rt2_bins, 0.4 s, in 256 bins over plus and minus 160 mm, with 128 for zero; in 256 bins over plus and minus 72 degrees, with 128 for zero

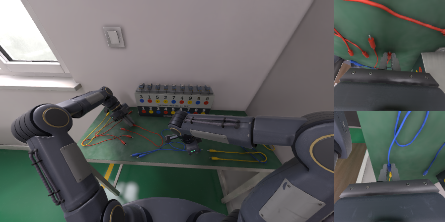R 348 -117 838, 8 -42 -90, 99 16 1, 10. L 505 253 824, -16 -55 -82, 96 -27 0, 10. Base. Camera 56 6 1335, 75 5 -66, 6 -100 0

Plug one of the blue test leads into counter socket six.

0 125 132 113 128 129 127 255 128 128 124 128 128 128 255 128 128 128
